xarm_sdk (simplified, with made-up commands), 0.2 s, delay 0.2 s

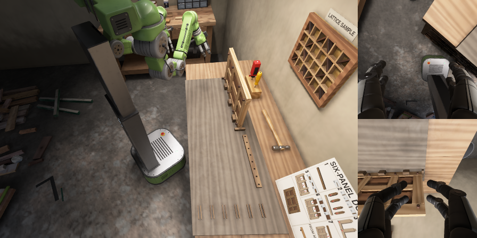R 555 -32 292, 36 -25 -90, 58 82 0, 40, tips 18 -28 147, 18 28 146, -18 28 147, -18 -28 146. L 426 315 230, 0 0 -100, 0 -100 0, 126, tips 18 74 147, 18 -74 147, -18 -74 147, -18 74 147. Base. Camera -219 -873 989, 31 54 -78, 81 -58 -8
right.set_servo_cartesian([554.6, -31.5, 292.3, -180.0, 26.0, 144.8])
right.set_gripper_position(271)
right.move_thumb(18.2, -28.2, 146.5)
right.move_index(18.4, 28.1, 146.4)
right.move_middle(-18.4, 27.9, 146.6)
right.move_ring(-18.4, -27.7, 146.3)
left.set_servo_cartesian([425.6, 315.4, 229.9, -180.0, 0.1, 0.0])
left.set_gripper_position(850)
left.move_thumb(18.4, 74.0, 146.6)
left.move_index(18.4, -74.1, 146.5)
left.move_middle(-18.4, -74.1, 146.5)
left.move_ring(-18.4, 74.1, 146.5)
base.move(0.0, 0.0, 0.0)

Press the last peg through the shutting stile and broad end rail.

finish()
